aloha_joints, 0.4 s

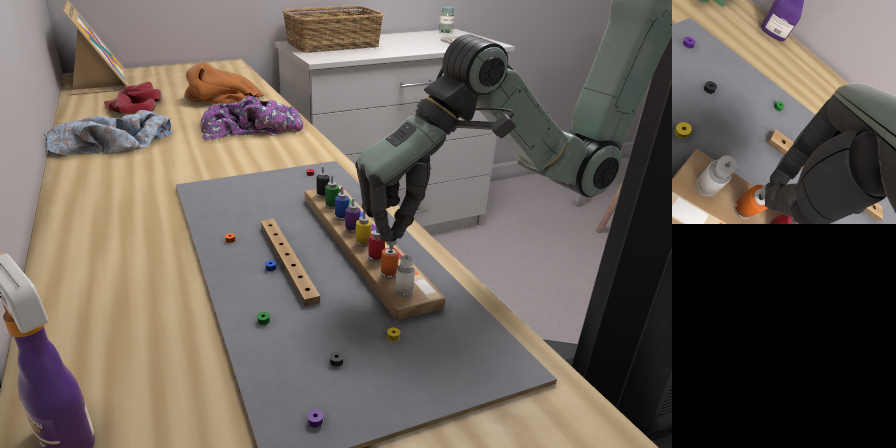R joints -10 8 124 -4 -95 5, 573 92 110, 2 0 -100, 100 6 2, 0, tips 19 46 149, 22 65 150, 8 53 76, -14 51 68. Torso joints 617. Camera 867 746 512, -26 -83 -48, -95 30 0
[-0.176, 0.144, 2.170, -0.072, -1.655, 0.080, 0.00, 0.019, 0.046, 0.149, 0.022, 0.065, 0.150, 0.008, 0.053, 0.076, -0.014, 0.051, 0.068, 0.617]

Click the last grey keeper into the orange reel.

[-0.174, 0.131, 2.151, -0.070, -1.623, 0.081, 0.00, 0.022, 0.057, 0.145, 0.024, 0.053, 0.147, 0.008, 0.053, 0.076, -0.014, 0.051, 0.068, 0.617]
